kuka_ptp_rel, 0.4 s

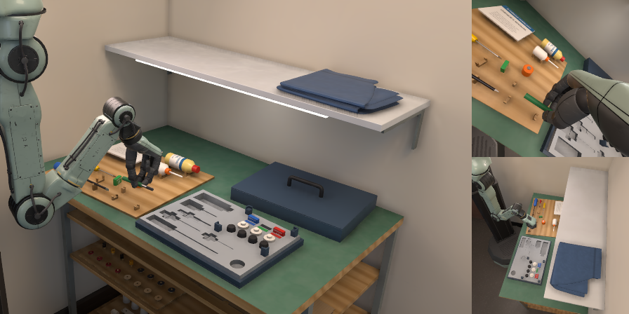R joints -29 -6 145 8 -112 -15, 343 192 901, -9 -14 -99, 66 74 -17, 8, tips 20 41 148, 31 69 150, 8 69 149, -14 49 70. Torso joints 611. Base. Camera 467 -1253 1625, 11 91 -40, 99 -9 6

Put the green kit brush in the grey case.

PTP_REL {A1 13.58, A2 4.07, A3 -4.85, A4 4.61, A5 4.67, A6 -10.71}
GRIP(0.0)
SET_ring({ring_x 0.0, ring_y 2.3, ring_z -1.5})
